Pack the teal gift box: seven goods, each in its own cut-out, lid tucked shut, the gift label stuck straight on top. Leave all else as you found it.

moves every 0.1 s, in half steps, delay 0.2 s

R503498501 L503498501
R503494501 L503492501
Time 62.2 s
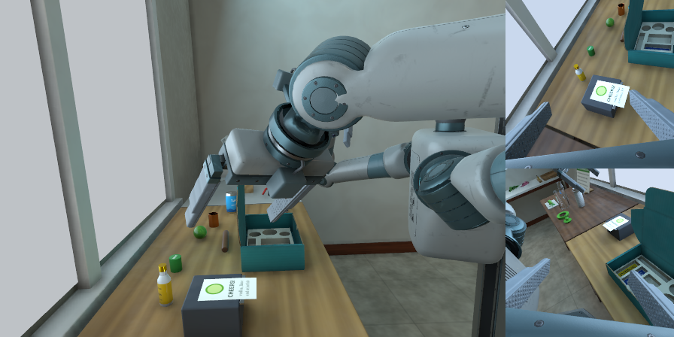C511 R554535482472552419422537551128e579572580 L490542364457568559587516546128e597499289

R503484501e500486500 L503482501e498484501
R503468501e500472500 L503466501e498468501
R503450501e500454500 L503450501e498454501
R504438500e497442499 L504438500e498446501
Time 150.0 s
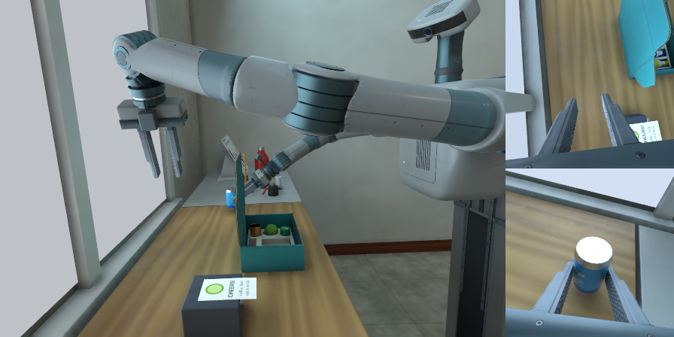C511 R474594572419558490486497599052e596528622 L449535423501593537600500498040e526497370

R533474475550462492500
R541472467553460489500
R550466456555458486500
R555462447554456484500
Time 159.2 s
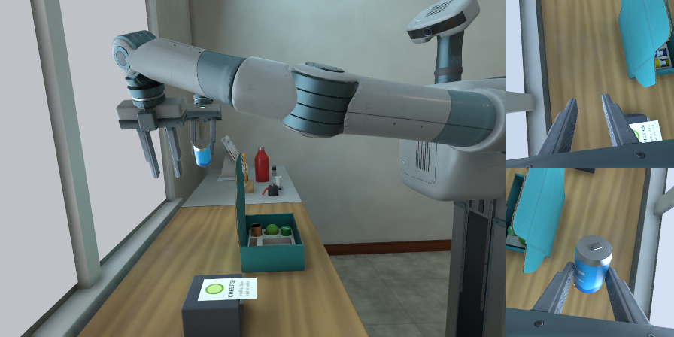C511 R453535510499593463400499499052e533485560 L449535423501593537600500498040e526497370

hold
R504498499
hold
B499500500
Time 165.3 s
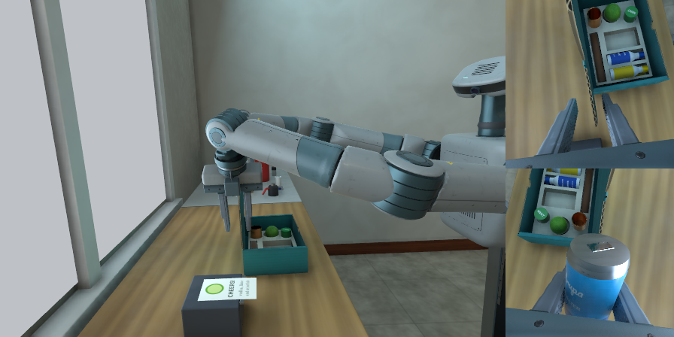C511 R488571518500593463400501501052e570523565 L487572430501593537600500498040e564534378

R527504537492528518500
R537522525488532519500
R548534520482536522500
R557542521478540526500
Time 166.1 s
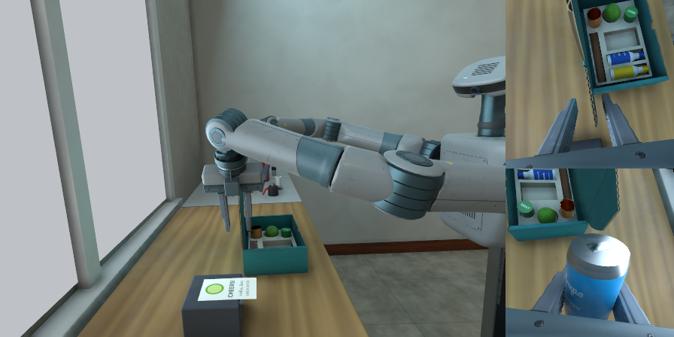C511 R497575531469585457407483534052e592526602 L487572430501593537600500498040e564534378

R565540520459546533500
R559534516460540530500
R554530514463534527500
R550528513464530524500
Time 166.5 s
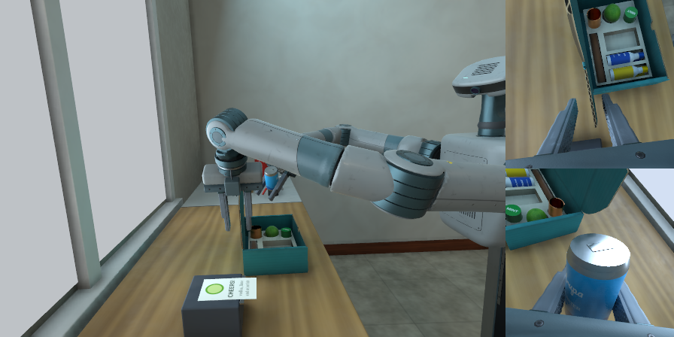C511 R507584536442568455425477562052e613535620 L487572430501593537600500498040e564535378

R549528516466526523500
R549526518468526523500
R544522515472522521500
R534514511480516516500
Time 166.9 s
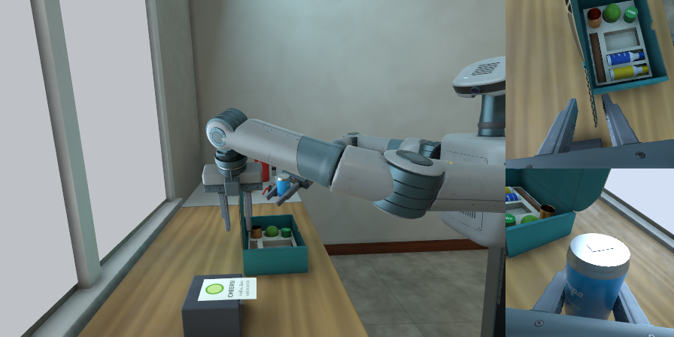C511 R515589539425549455441482579052e626547628 L487572430501593537600500498040e564535378

R523508504487510511500e529544508
R514504503492506507500e518538504
R511504502494504507500e515540501
R510502498494504507500e513544500
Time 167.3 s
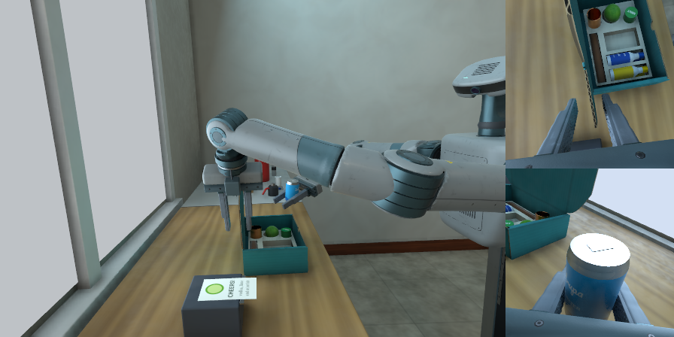C511 R521593541416536458451487586052e635557631 L487572430501593537600500498040e564534378

R511502496494502507500e514552497 L504498499
R511502496493502505500e518564496
R510502505493504505500e521564494
R512502508493506505500e525568493
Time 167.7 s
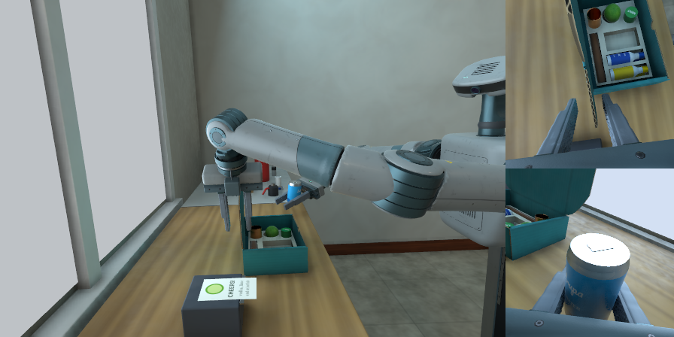C511 R523594541414531459454489588052e638564631 L487572430501593537600500498040e564534378

R510502505494506507500e525568493
R511502500494504507500e520572486
R510502503494504507500e525572486
R512504508491506505500e530576482
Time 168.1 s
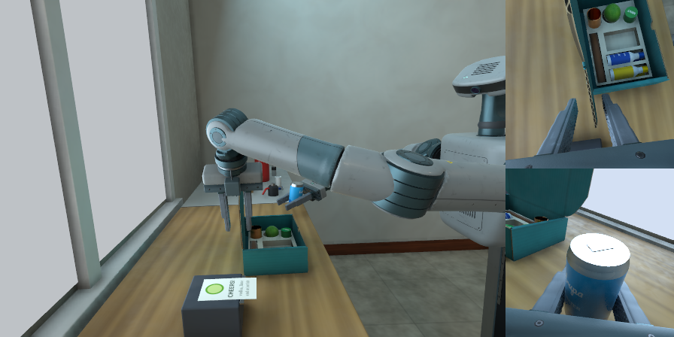C511 R524595542413527459456491589052e642574631 L487572430501593537600500498040e564535378

R512504510488508509500e538592475
R514504510485508510500e545616462
R514510510483508513500e549622454
R510520509486508509500e544614452
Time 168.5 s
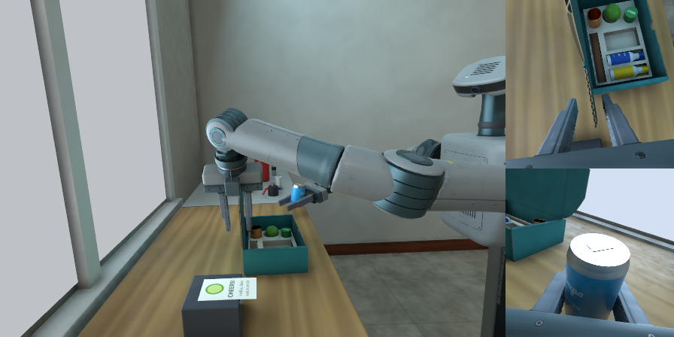C511 R526596543411523460458494591052e647586628 L487572430501593537600500498040e564534378

R507530506492506507500e534594455
R503534503e525576459
R502532499e519560465
R499526498e508544471
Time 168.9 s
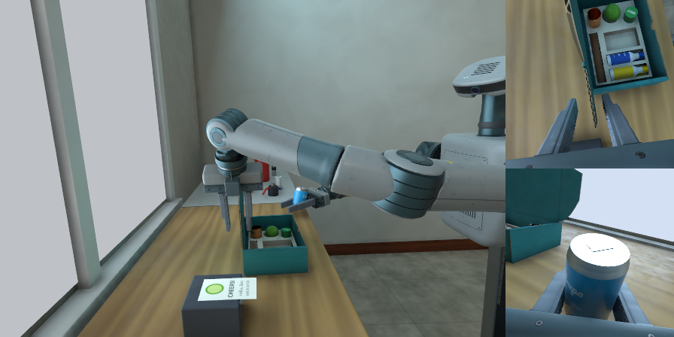C511 R527599544409515462462499592052e655604622 L487572430501593537600500498040e564535378

R497518497e502532478
R497512497e497526482
R497510497e496520484
hold
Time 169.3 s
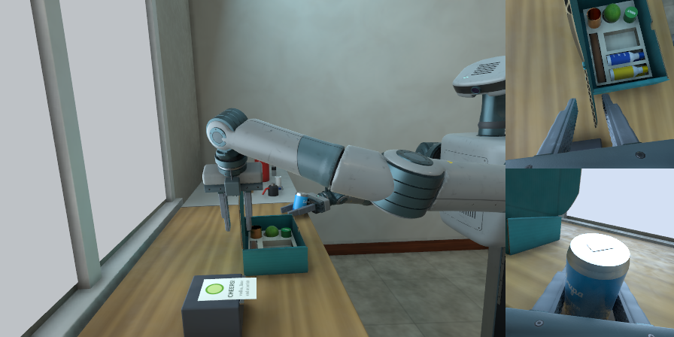C511 R527603544408513463462499593052e657612617 L487572430501593537600500498040e564535378

R497508497498500501510
R499506498498500501508
R501502497
hold
